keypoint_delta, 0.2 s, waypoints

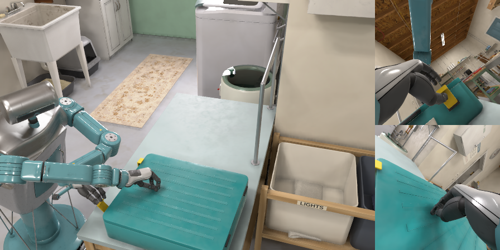R -168 978 987, 37 92 15, 85 -39 34, 0, tips 12 54 119, 20 44 123, 2 54 125. L -361 984 934, 72 46 -52, -38 89 27, 34, tips 15 -22 124, 21 -71 125, 4 -72 125. Base. Camera 1893, -2 57 82, 100 4 0

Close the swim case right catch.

R503516498492503496500500500t505515492i500488494m503491496 L509494495503496500499504503t500499500i500500500m500500500 B501500500
